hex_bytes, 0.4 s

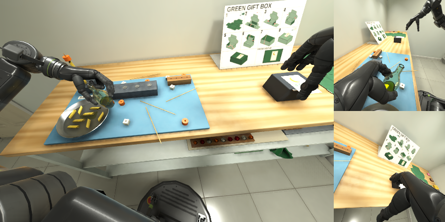R 303 182 230, 0 100 0, 34 0 94, 96, tips 15 -12 123, 21 106 124, 4 106 125, -13 107 122, -28 104 102. L -246 273 287, 42 78 -47, -81 10 -58, 41, tips 15 -17 124, 24 -72 125, 6 -74 125, -10 -42 56, -22 -42 51. Base. Head 20 43. Camera 396, -4 79 62, 100 6 0

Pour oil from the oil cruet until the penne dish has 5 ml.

80080080080080080000080080080080080080080080080080080080080080080076F95A70469259CA33BB0800800800800800800800800800800800800800800800800800800800800
